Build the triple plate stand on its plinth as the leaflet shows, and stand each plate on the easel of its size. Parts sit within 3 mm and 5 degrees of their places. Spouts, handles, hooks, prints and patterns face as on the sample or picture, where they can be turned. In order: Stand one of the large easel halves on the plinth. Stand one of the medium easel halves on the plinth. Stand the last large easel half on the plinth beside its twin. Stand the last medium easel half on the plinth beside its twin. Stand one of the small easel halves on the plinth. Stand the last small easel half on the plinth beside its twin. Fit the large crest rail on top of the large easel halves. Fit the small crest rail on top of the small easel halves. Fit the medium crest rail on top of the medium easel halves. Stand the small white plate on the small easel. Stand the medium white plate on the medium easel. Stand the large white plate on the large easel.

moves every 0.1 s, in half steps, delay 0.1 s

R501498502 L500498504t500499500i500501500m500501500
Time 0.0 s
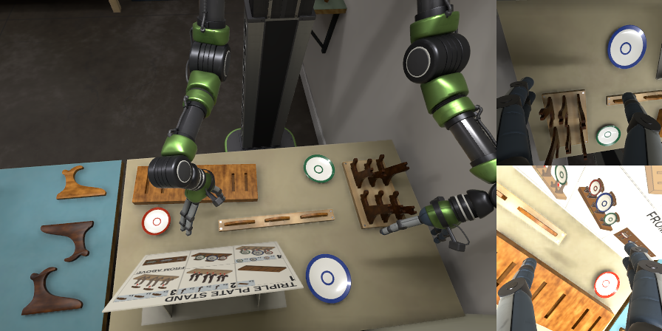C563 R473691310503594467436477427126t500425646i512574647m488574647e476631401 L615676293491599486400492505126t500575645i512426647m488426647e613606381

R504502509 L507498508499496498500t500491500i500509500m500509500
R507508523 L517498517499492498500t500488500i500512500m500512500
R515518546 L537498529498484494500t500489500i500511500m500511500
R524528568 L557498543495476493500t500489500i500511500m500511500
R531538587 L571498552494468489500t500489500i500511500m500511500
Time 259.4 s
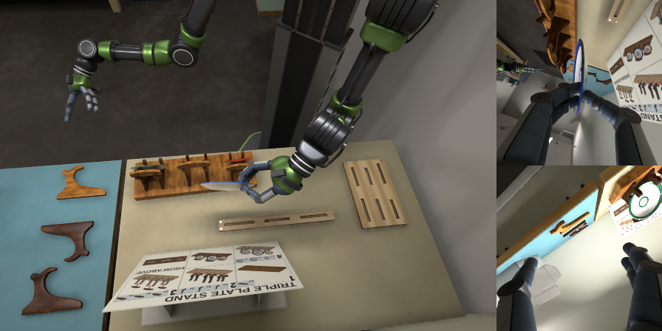C563 R353697402513527405588452498126t500427646i512572647m488571646e448665453 L499652320420559506511525404000t500512642i512498645m488497645e578673386

L415494637494478517500
L423522636493478515500
L434564619494482513500
L448602599495486510500
L465630571497490508500
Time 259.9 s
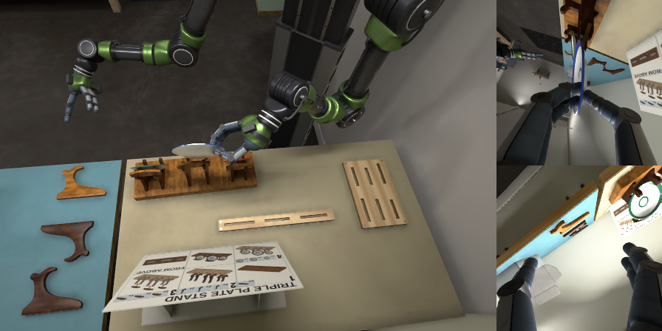C563 R353697402513527405588452498126t500427646i512572647m488571646e448665453 L481653345413549491523523405000t500512642i512499645m488497645e587674397

L478640549
L490628530500496504500
L496606519
L501580515
L502558512
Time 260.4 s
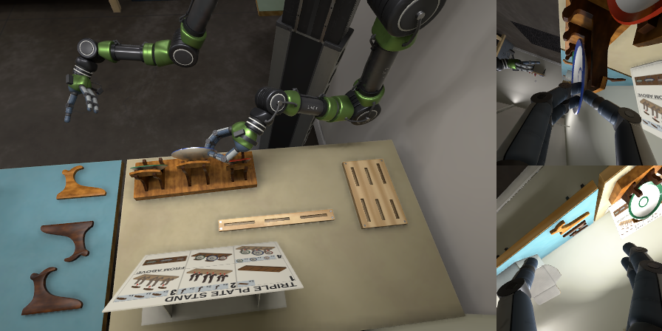C563 R353697402513527405588452498126t500427646i512572647m488571646e448665453 L475678355412546486527522406000t500512642i512499645m488497645e600673399

L504536509
L502516506
hold
hold
hold
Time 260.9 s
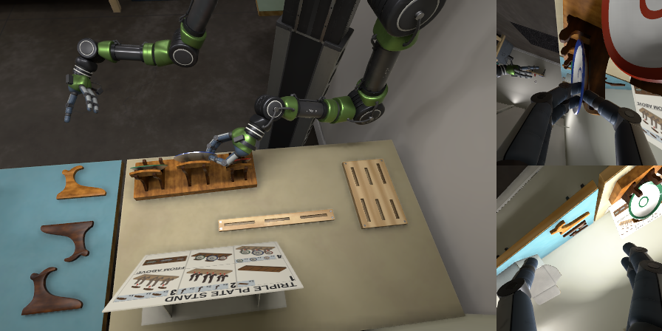C563 R353697402513527405588452498126t500427646i512572647m488571646e448665453 L475686357412546486527523406000t500512642i512499645m488497645e603672399

L501506497498500501500
L500514494498498501500t500480491i500523485m500523484
L500518494
L500516494
L501510497498500501500
hold
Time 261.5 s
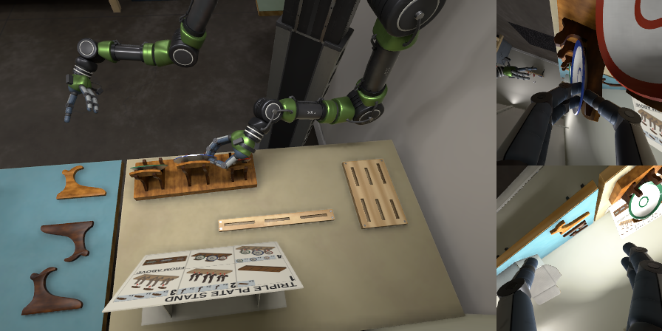C563 R353697402513527405588452498126t500427646i512572647m488571646e448665453 L475689356412546485528522406000t500513643i512499645m488497644e602672399

hold
hold
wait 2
L503498501499498498500
L503498503497494499500
L501498504497494497500
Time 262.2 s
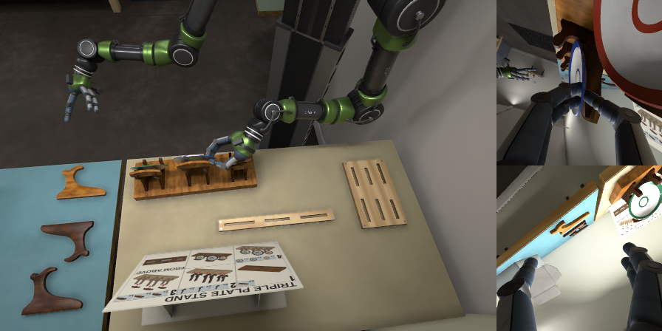C563 R353697402513527405588452498126t500427646i512572647m488571646e448665453 L475690356413546484528521406000t500513643i512499645m488498644e602672399

L501498504496494500500
L501498504497496499500
hold
L503498501
hold
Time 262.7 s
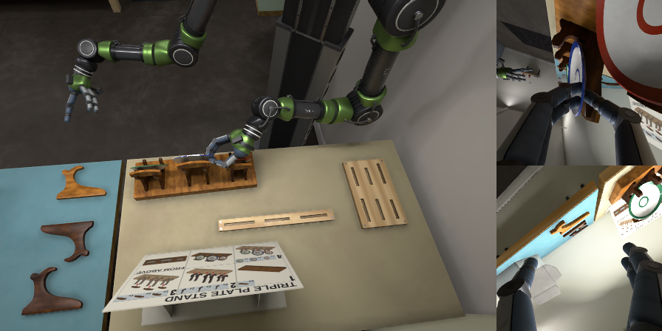C563 R353697402513527405588452498126t500427646i512572647m488571646e448665453 L474690356414547480531519407000t500513643i512499645m488498644e601672398

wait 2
L503496501498498501500
L503496501497498499500
L503496501496496500500
L503496501495496498500
L503498503495496498500
L503500501496496500500
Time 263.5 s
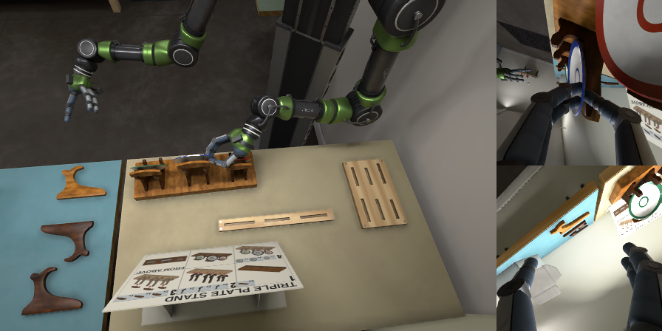C563 R353697402513527405588452498126t500427646i512572647m488571646e448665453 L474689356415547478533517407000t500513643i512499645m488498644e601672398

hold
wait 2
L503500501
hold
hold
Lt500480492i500524484m500522486
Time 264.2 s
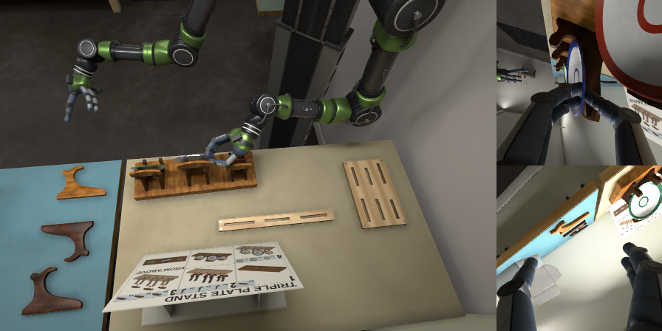C563 R353697402513527405588452498126t500427646i512572647m488571646e448665453 L474690356415547476535515408000t500513643i512499645m488498644e600673397

Lt500499499i500500501m500499500
Lt500500499i500482505m500485503
Lt500499500i500482505
Lt500499500i500483504m500486502
L503500501499500498500i500492501m500494501
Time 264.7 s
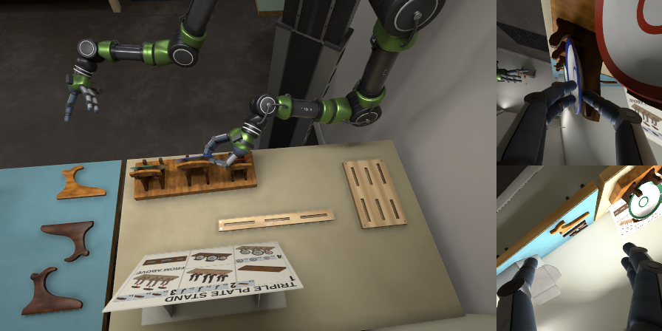C563 R353697402513527405588452498126t500427646i512572647m488571646e448665453 L474690356415547476535515408011t500513643i512485649m488486646e601673397

Li500500499m500501500
Li500504499
Li500504499
Li500503499m500502500
hold
hold
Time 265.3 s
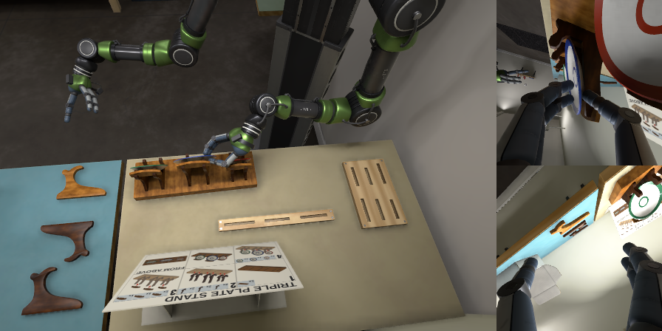C563 R353697402513527405588452498126t500427646i512572647m488571646e448665453 L474690356416548476535515407011t500513643i512484648m488486647e600673397

L515494501t500513503i500492498m500491500
L526488501t500525503i500483499m500482500
L539482502t500525502i500480499m500479500
L543478505t500514500
L540466521
L530454540t500500499
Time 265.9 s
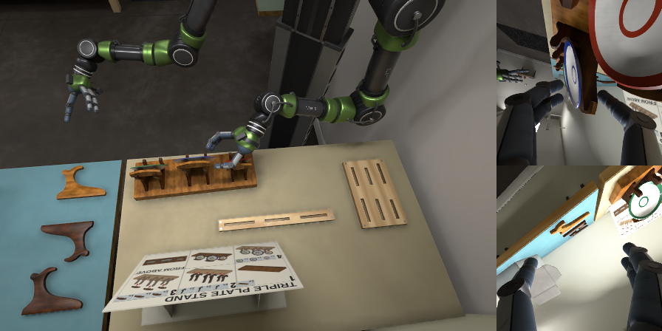C563 R353697402513527405588452498126t500427646i512572647m488571646e448665453 L479688357416548476535515407054t500538646i512467647m488467647e605672398

L513438563t500499500
L498432580
L488428586
L487432584
L490444570
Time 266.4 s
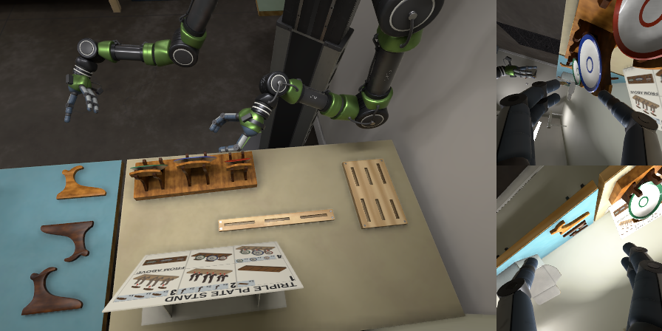C563 R353697402513527405588452498126t500427646i512572647m488571646e448665453 L481677368416548475535514408056t500537646i512464647m488464647e605672394

L495458553
L497476531
L499488515
hold
hold
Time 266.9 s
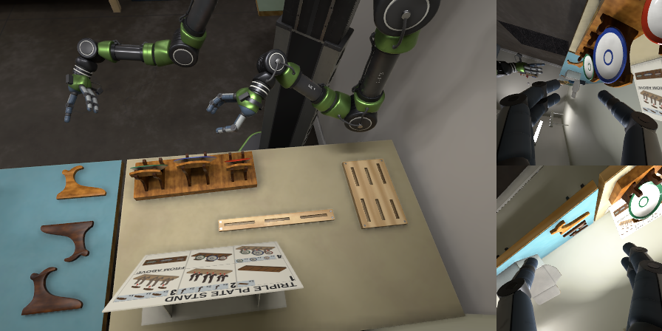C563 R353697402513527405588452498126t500427646i512572647m488571646e448665453 L479669378416548475535515408056t500537646i512464647m488464647e598673392

hold
hold
hold
hold
hold
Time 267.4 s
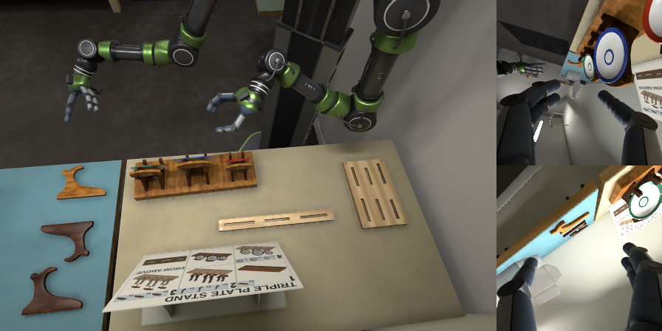C563 R353697402513527405588452498126t500427646i512572647m488571646e448665453 L479669378416548476535515407056t500537646i512464647m488464647e598673392

hold
hold
hold
hold
hold
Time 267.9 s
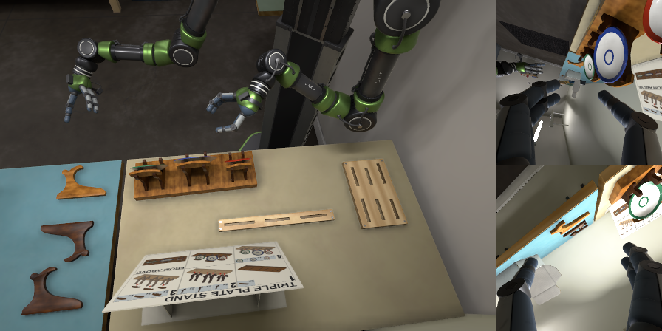C563 R353697402513527405588452498126t500427646i512572647m488571646e448665453 L479669378416548476535515407056t500537646i512464647m488464647e598673392

done
